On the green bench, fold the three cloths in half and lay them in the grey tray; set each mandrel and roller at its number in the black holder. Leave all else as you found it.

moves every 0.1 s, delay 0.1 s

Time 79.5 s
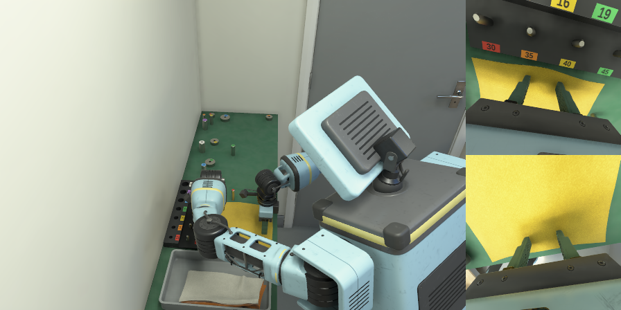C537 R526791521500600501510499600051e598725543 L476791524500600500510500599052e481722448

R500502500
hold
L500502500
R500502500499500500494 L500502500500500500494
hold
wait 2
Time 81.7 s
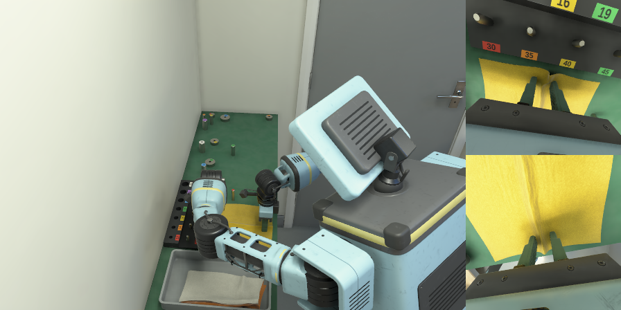C537 R526791521500600501510499600026e598725543 L476791523499600500510500599027e481722448

R500502499500500500496 L500502500500500499495
hold
hold
R500502499499500500495 L500502500500500500495
hold
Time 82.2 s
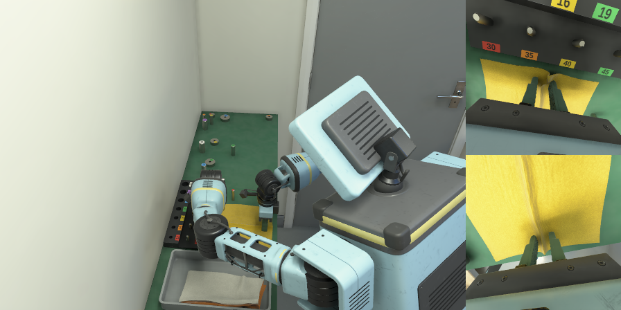C537 R526791521500600502510498599023e598725543 L476791523500600500510500599023e481722448

hold
R500502499499501499491 L500502500500500500491
R500502499499501499491 L500502500500500500491
R500502500500500500495 L499502500500500500495
R500502500500500500495 L499502500500500500495
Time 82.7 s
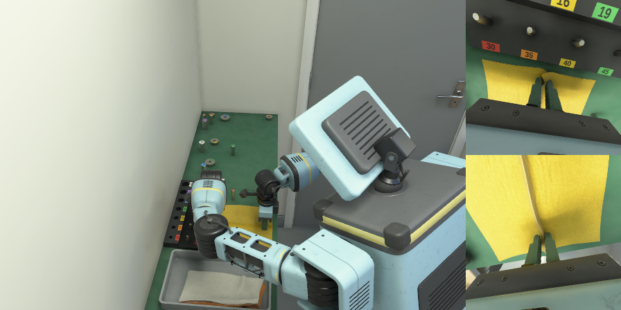C537 R526791521500600501511499599003e598725543 L476791524500600500510500599004e481722448

R500502500500500500500
hold
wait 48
R500499500 L499499500
R500495500 L499496500
R500491501 L500492500
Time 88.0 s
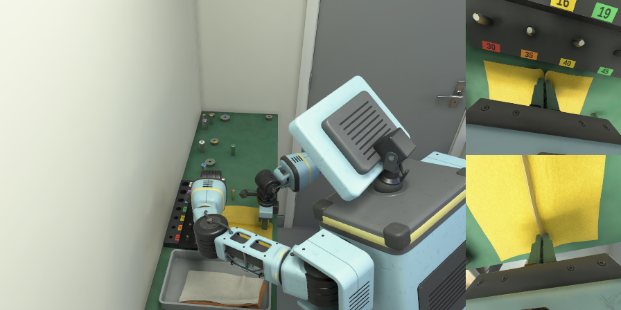C537 R526790521500600501510499599002e598725543 L476790524500600500510500599003e481722448

R500489500 L500489500
R500488500 L500487500
R500486500 L501486500
R500483500 L501484500
R500481500 L500481500
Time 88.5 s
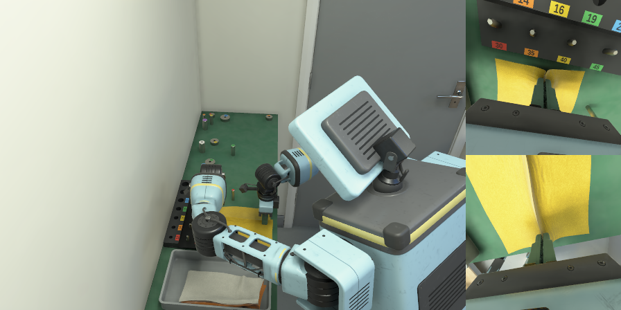C537 R526783521500600501510499599002e598722544 L476783524500600500510500599003e480719448

R500479500 L500479500
R500477500 L500477499
R500476500 L500476500
R500475500 L500476500
R500475500 L499475500
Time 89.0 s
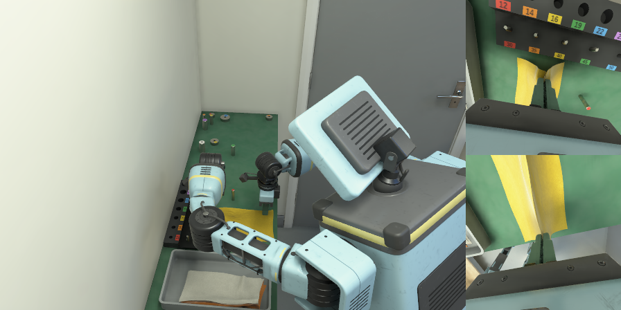C537 R525771521500600501511499599002e598715545 L476771524500600500510500599003e479713447

R498475501 L498475500
R496475502 L496475501
R494475502 L494475502
R492475502 L492475503
R491476503 L491476502
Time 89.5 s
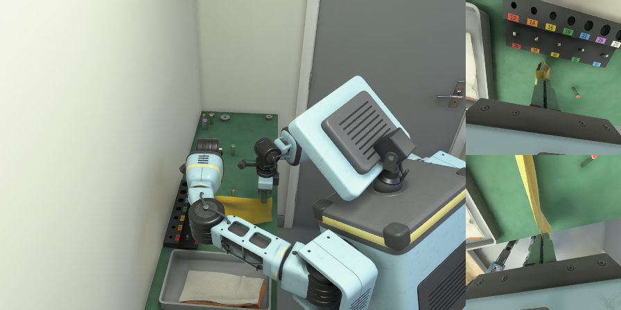C537 R523757522500600501511499599002e596708545 L474757524500600500510500599003e478706447

R491477504499500500500 L491476502
R492478503 L492478503
R493481503 L493481503
R494484503 L493485502
R496491501 L496491501
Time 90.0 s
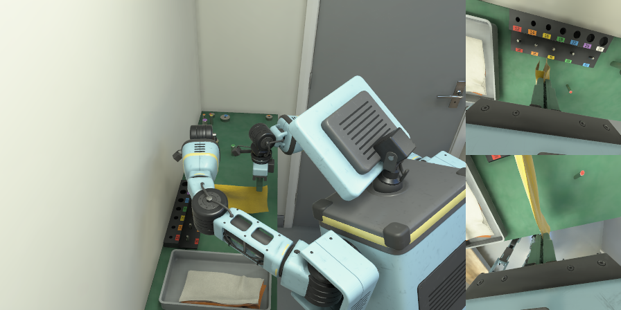C537 R519745524500600500511500599002e593701542 L470745526500600500510500599003e480700450

hold
L500500500
hold
hold
hold
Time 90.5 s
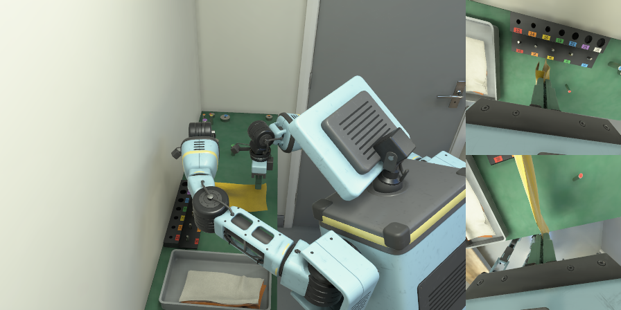C537 R518743524500600500511500599002e592700541 L469743526500600500510500599003e481698450

hold
hold
B499501500
B495505500
B488512500
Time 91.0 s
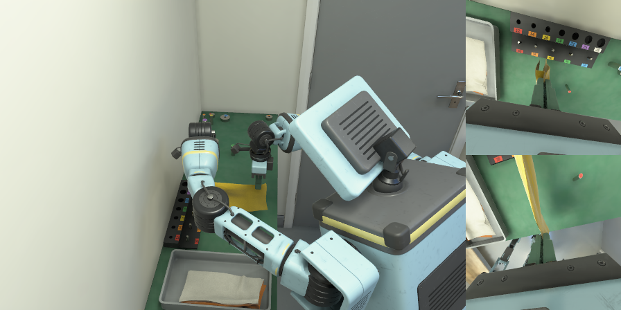C537 R518743523500600500511500599002e592700540 L469743525500600500510500599003e481698449

B481518500
B476524500
B471529500
B468532500
B467533500
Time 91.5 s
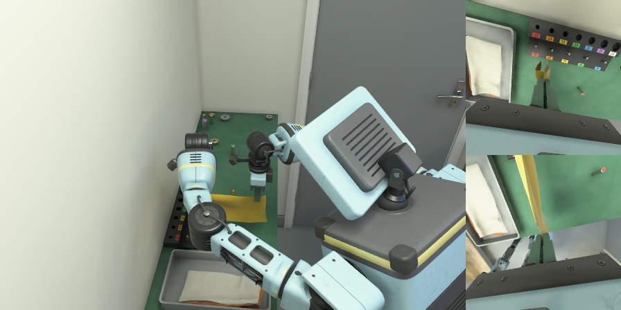C537 R516743506500600500511500599002e590700526 L467743508500600500510500599003e479698435

B467533500
B468532500
B470530500
B474526499
B479521499
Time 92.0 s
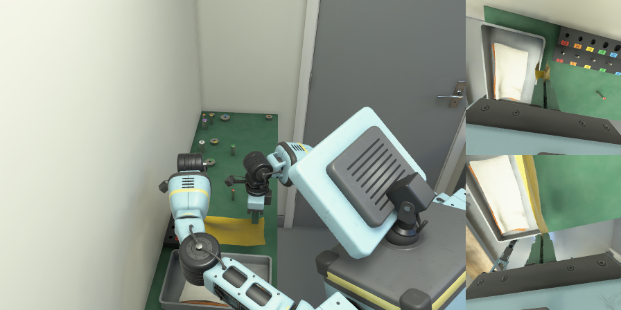C537 R513743479500600500511500599002e587700497 L464743481500600500510500599003e476698406

B485514500
B492507500
hold
hold
hold
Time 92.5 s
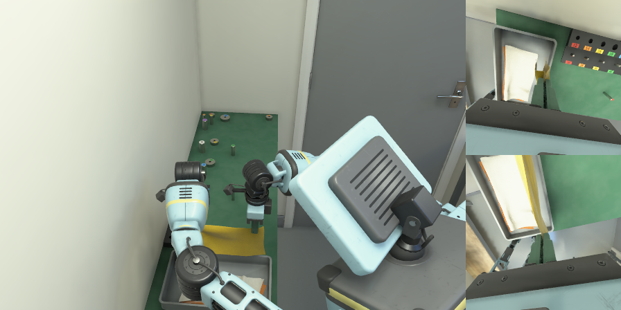C537 R513743474500600500511500599002e586700491 L464743475500600500510500599003e475698400

hold
hold
hold
hold
hold
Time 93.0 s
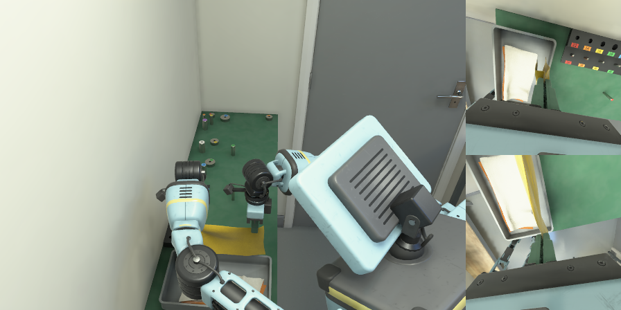C537 R513743474500600500511500599002e586700491 L464743476500600500510500599003e475698400

hold
hold
hold
hold
hold
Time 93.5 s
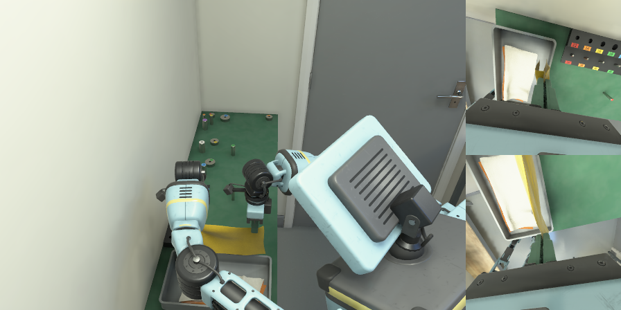C537 R513743474500600500511500599002e586700491 L464743476500600500510500599003e475698400

hold
hold
hold
hold
hold
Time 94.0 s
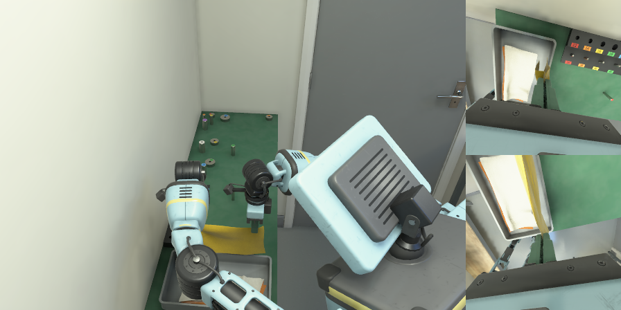C537 R513743474500600500511500599002e586700491 L464743476500600500510500599003e475698400

hold
hold
hold
hold
hold
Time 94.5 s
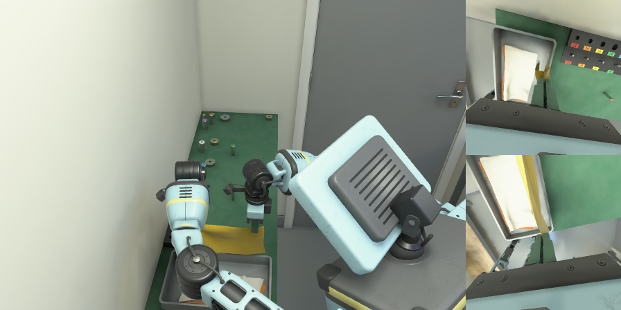C537 R513743474500600500511500599002e586700491 L464743476500600500510500599003e475698400

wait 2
R500500501 L500500501
R500503505501500500500 L500503505502500500500
R501507510502500500500 L501507510504500500500
R501510514504500500500 L501510513506500499500
R501511516505500499500 L501511515508500499500
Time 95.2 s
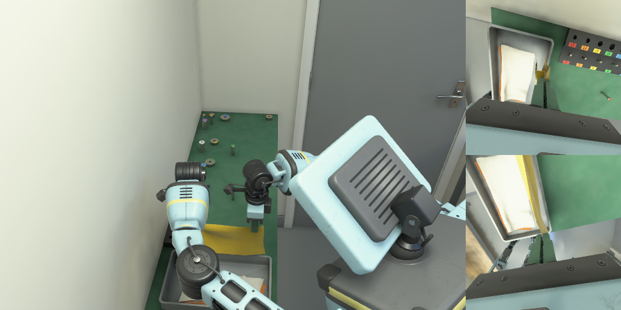C537 R513745476500600502511498599002e587700492 L464745478500600503510497599003e476699401

R501513516506500499500 L501512515509500499500
R500514514505499500500 L501513514509500499500
R500515511504499500500 L500515511507500499500
R500516507 L499516507504500500500
R499516502501500500500 L499516502502500500500
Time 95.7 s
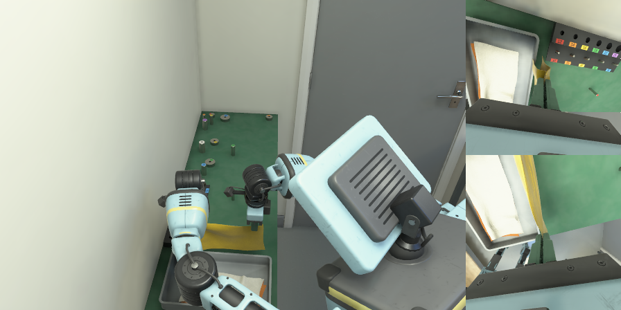C537 R513752484501599511510489599002e588702493 L464752485502598518510482598003e475705400

R499515498501501500500 L499515498502500500500
R499513494 L499513494502500500500
R499511490501500500500 L499511490
R499509487 L499508488501500500500
R498507485 L498508485
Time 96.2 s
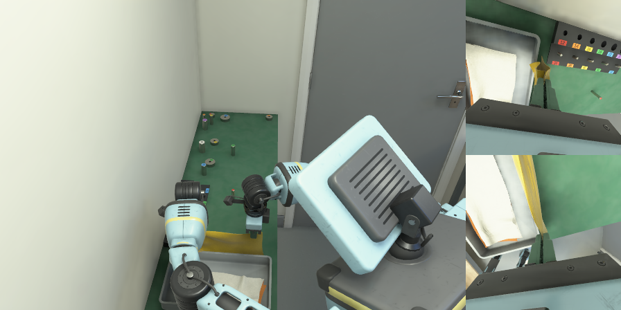C537 R513760482501599513510487599002e587707492 L464760483502598521510479597003e471710394

R498507484501500500500 L498507484501500499500
R499507484 L498507484
R499507484 L498507484501500500500
R499507484 L499508484501500500500
R499507484501500499500 L499507484502500500500
